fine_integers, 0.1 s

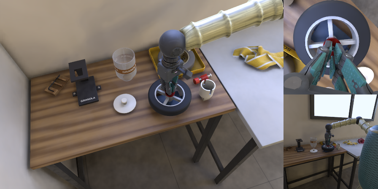R 665 -229 899, 0 1 -100, 14 99 2, 8. Camera 349 189 1612, 43 -37 -82, -71 -70 -6
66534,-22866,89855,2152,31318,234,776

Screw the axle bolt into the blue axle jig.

66283,-23393,89920,9047,30122,164,0
